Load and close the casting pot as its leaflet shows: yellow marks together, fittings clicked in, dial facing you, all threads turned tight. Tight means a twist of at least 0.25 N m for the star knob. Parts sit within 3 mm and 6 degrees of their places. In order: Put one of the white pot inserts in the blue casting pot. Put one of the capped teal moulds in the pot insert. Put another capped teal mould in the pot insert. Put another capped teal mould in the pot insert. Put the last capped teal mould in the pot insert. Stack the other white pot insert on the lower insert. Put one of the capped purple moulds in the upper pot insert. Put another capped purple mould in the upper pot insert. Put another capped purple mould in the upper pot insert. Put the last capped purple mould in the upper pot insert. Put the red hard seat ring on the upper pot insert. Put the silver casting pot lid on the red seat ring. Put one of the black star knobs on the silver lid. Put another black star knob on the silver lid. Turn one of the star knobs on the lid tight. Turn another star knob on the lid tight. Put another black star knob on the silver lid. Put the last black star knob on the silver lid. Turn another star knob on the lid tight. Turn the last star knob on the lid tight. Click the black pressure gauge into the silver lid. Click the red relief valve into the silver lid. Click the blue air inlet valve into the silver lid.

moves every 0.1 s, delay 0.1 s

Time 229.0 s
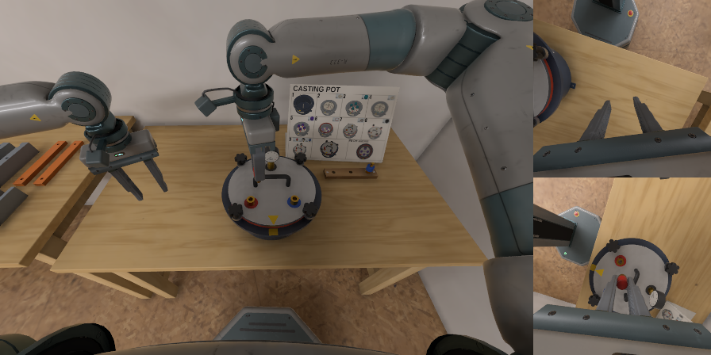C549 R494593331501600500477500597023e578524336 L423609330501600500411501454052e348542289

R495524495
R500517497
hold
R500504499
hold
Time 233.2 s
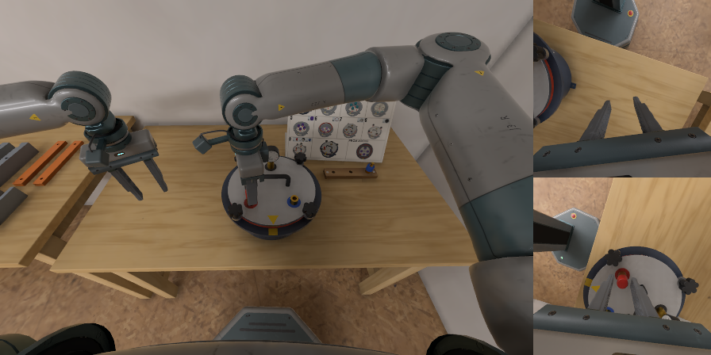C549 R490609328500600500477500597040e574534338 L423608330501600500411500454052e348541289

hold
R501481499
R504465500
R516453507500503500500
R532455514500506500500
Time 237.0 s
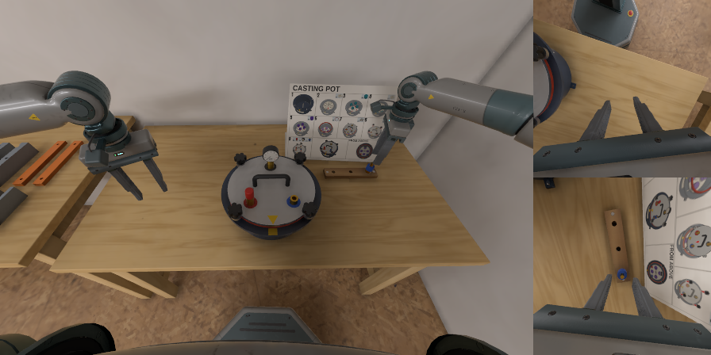C549 R603628384500600500528500596048e638550307 L422608330500600500411500454052e348541289

R500519499
R500530499
R500533499e495513505
R500531499
R500525499
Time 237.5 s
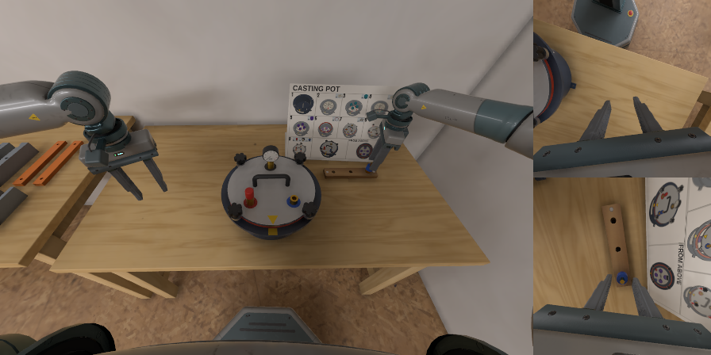C549 R603637384500600500528500596048e638554307 L422608330500600500411500454052e348541289

R500517499
hold
hold
R499500499500500500460
R499499499500500500460
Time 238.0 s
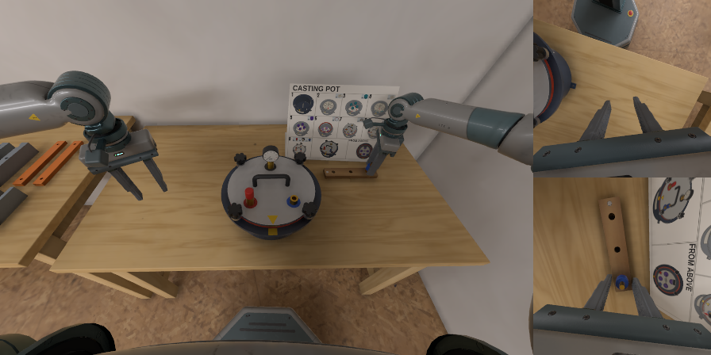C549 R603643384500600500528500596047e637556308 L422608330500600500411500454052e348541289

R499499499500500500467
R500499499
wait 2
R500489499
R498478498
R491466493
R480460486
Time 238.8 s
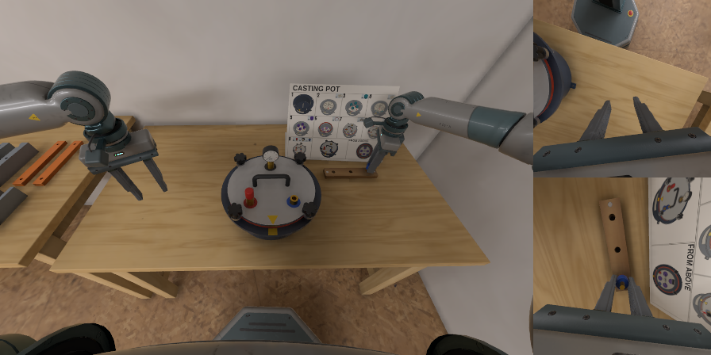C549 R603641384500600500528500596027e637556308 L422608330500600500411500454052e348541289

R465458475
R452457467
R443459460
R438461458e494479505
R436464456
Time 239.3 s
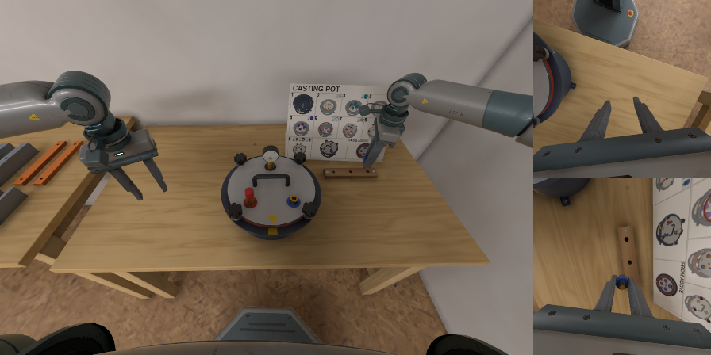C549 R590625375501600501528499596027e639548306 L422608330500600500411500454052e348541289

R435465455
R435465455
R434465455
R434466455
R434466455
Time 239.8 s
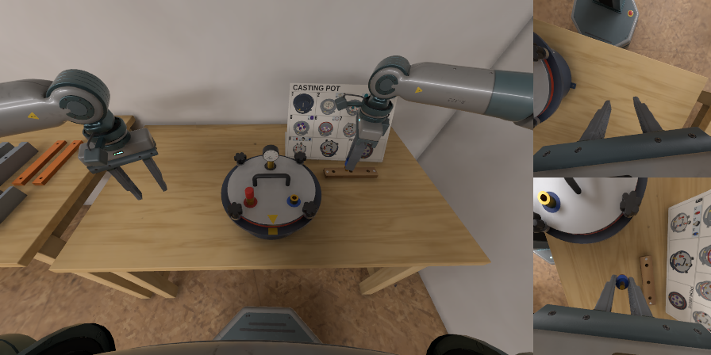C549 R564611358501600501528499596027e634540310 L422607330500600500411500454052e348541289

R434468455e463474526
R433470454
R432473454
R433478454
R441491459
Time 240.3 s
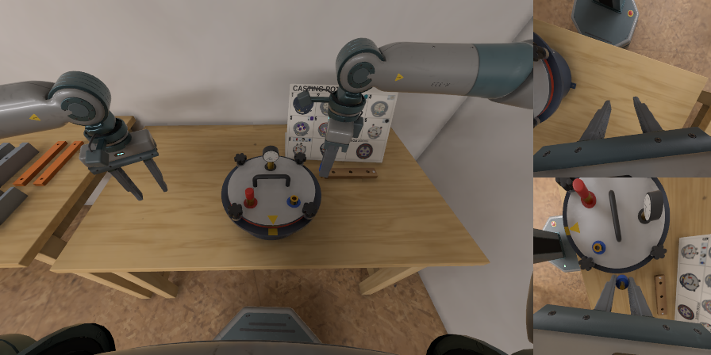C549 R538599341501600501528499596027e620530320 L423608330500600500411500454052e348542289

R452504467
R469516478
R485521488e484511510
R495520495e495511505
R500516498
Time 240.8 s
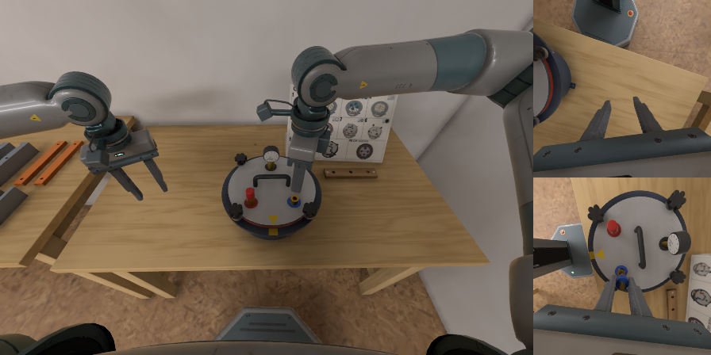C549 R520600329501600500528500596027e605528328 L423609330501600500411500454052e348542289

hold
hold
hold
R501500499
hold
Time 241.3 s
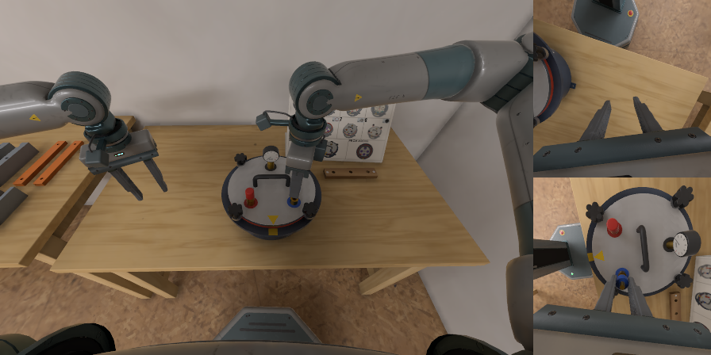C549 R520604329500600500528500596027e604531329 L423608330501600500411501454052e348542289

hold
hold
hold
R502499498
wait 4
R502503499
R502508499
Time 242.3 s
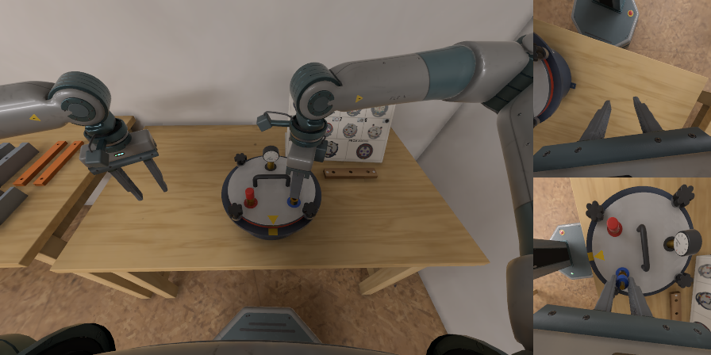C549 R520605328500600500528500596027e604531329 L423608330501600500411500454052e348542289

R502512499
R502512499
R501509499
hold
hold
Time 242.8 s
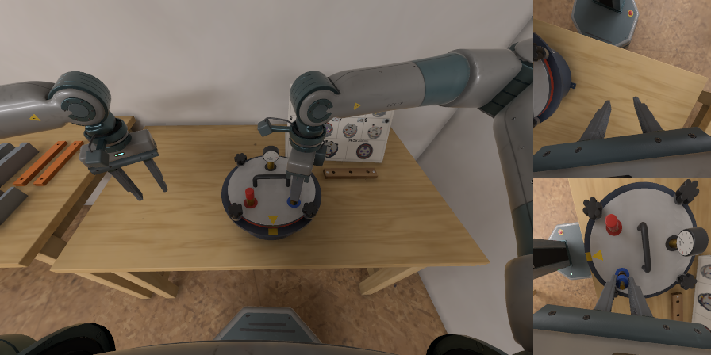C549 R520608329500600500528500596027e605533329 L423608330501600500411501454052e348542289

hold
hold
R501505499
R501509499
R501513499
R501515499
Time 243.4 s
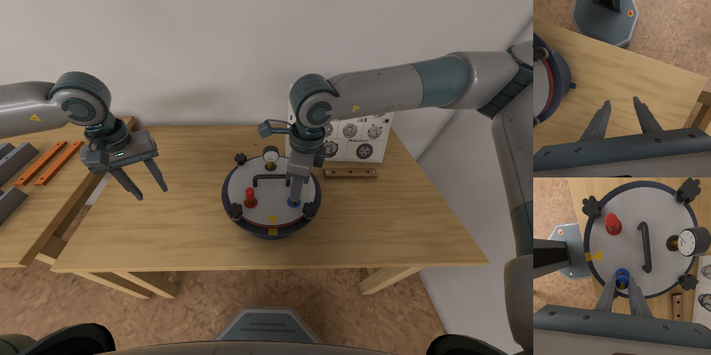C549 R520609329500600500528500596027e605534330 L423608330501600500411501454052e348542289

R501515499
hold
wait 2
R501504499
R501498499
R501497499
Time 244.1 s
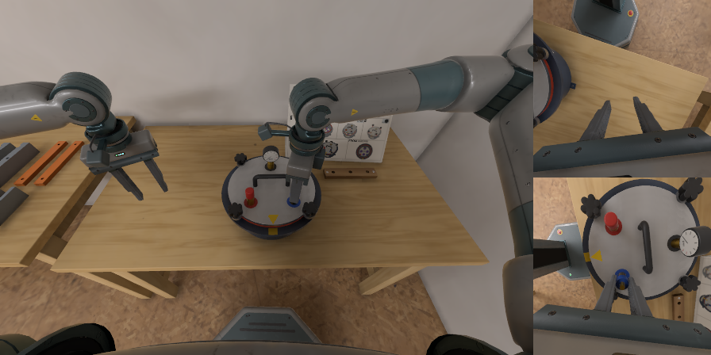C549 R520611329500600500528500596027e605535330 L423609330501600500411501454052e348542290

hold
hold
hold
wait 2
R501497499500500500517
hold
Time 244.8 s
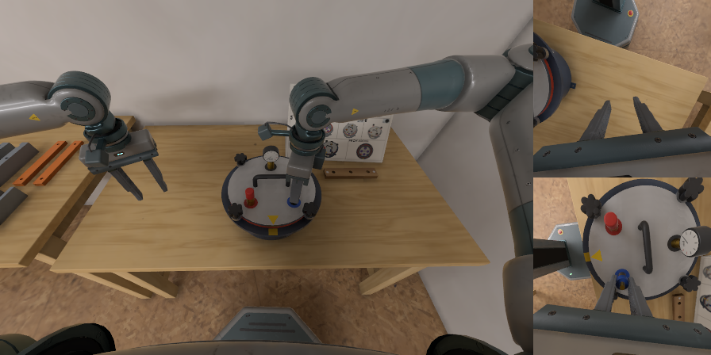C549 R520610329500600500528500596027e605535329 L423608330501600500411500454052e348541289

hold
hold
hold
hold
R501484498
R503468498e503480495
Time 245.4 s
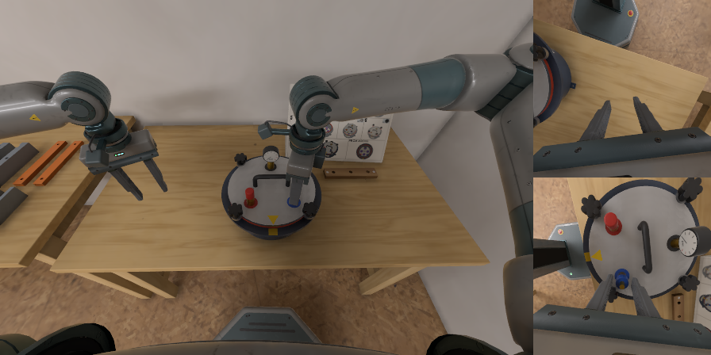C549 R520610329500600500528500596044e605535329 L423608330501600500411500454052e348542289

R513453498e514470487
R527449498500500500517
R546456497
R561466496
R570477495
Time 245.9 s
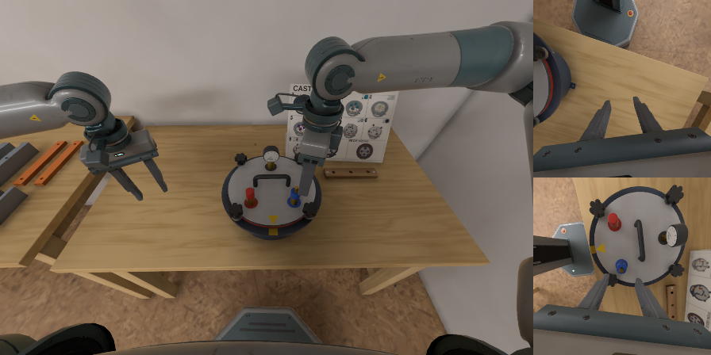C549 R527594328500600500528500596061e612525324 L423608330501600500411501454052e348542289

R574483495e564504452
R574485495e562506448
R572487496e556507447
R564493496
R552500497
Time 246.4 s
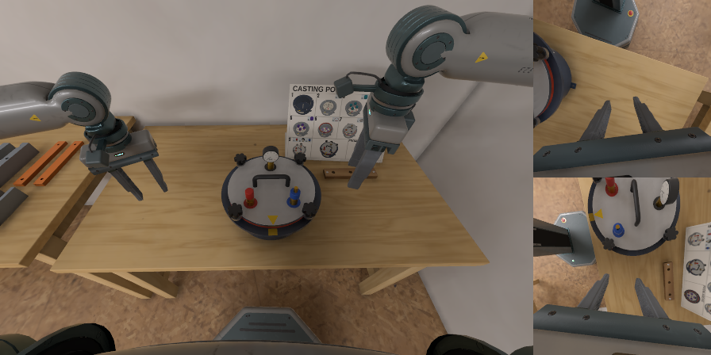C549 R555587327500600500528500596061e637526304 L422608330501600500411501454052e348542289

R533503497
R517502498
hold
hold
hold
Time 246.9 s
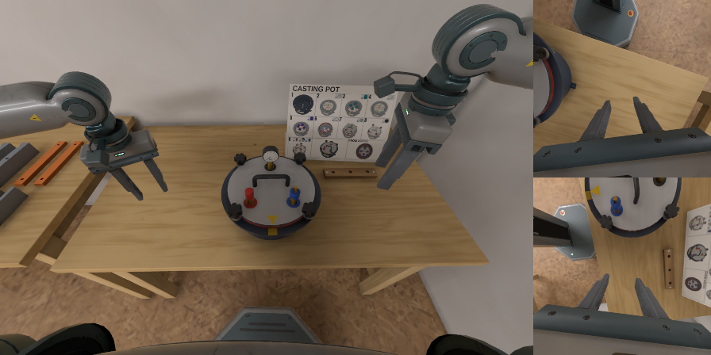C549 R568587326500600500528500596061e646530294 L422608330500600500411500454052e348542289

hold
hold
hold
hold
hold
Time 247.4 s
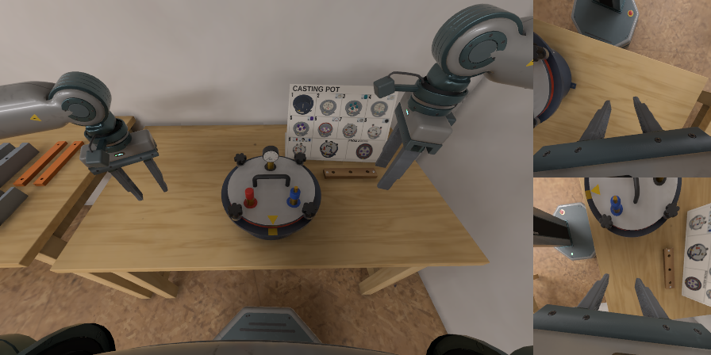C549 R569587326500600500528500596061e646530294 L422608330500600500411500454052e348542289

hold
hold
hold
hold
hold
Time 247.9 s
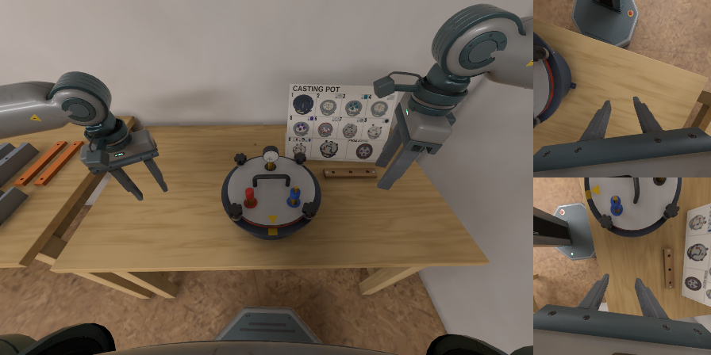C549 R569587326500600500528500596061e646530294 L422608330500600500411500454052e348542289

done
